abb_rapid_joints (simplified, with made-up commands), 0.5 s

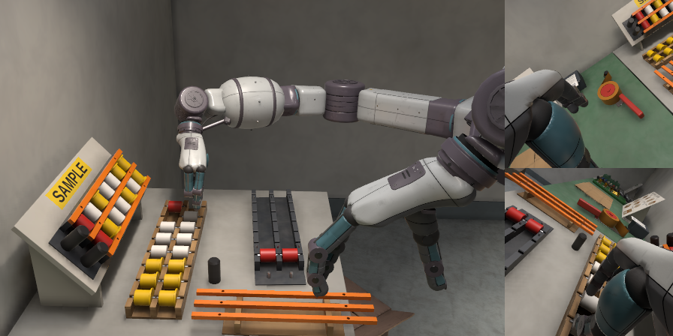R joints 117 45 -80 68 125 -79 -72, 845 -247 87, -1 11 -99, -4 99 11, 20, tips 21 30 153, 23 86 155, 8 55 93. L joints 92 83 -16 130 88 -99 42, 520 398 335, 0 0 -100, -100 0 0, 119, tips 22 14 152, 30 -130 154, 6 -130 154. Torso joints 349. Base. Camera 654 929 726, 4 -91 -42, -100 -4 0
T_ROB_R: MoveAbsJ [117.1,44.6,-80.5,67.6,125.4,-78.9,-72.4], v10, fine, tool0;
T_ROB_R: g_MoveTo 20.0;
T_ROB_R: Set_thumb [21.2,30.1,153.2];
T_ROB_R: Set_index [22.9,86.3,154.5];
T_ROB_R: Set_middle [8.1,54.7,92.8];
T_ROB_L: MoveAbsJ [91.9,82.6,-16.5,129.7,88.4,-98.8,42.0], v10, fine, tool0;
T_ROB_L: g_MoveTo 119.0;
T_ROB_L: Set_thumb [21.5,13.6,151.9];
T_ROB_L: Set_index [29.9,-129.6,153.6];
T_ROB_L: Set_middle [5.8,-130.1,154.5];
Set_torso [349.0];
Set_base [0.0,0.0,0.0];

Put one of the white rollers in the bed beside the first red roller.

T_ROB_R: MoveAbsJ [116.6,42.4,-80.0,61.7,125.1,-80.7,-75.3], v60, fine, tool0;
T_ROB_R: g_MoveTo 19.7;
T_ROB_R: Set_thumb [21.4,30.3,153.2];
T_ROB_R: Set_index [22.8,85.8,154.4];
T_ROB_R: Set_middle [8.0,54.8,93.1];
T_ROB_L: MoveAbsJ [91.8,82.7,-16.5,129.7,88.4,-98.6,42.0], v10, fine, tool0;
Set_base [0.1,-0.1,0.0];
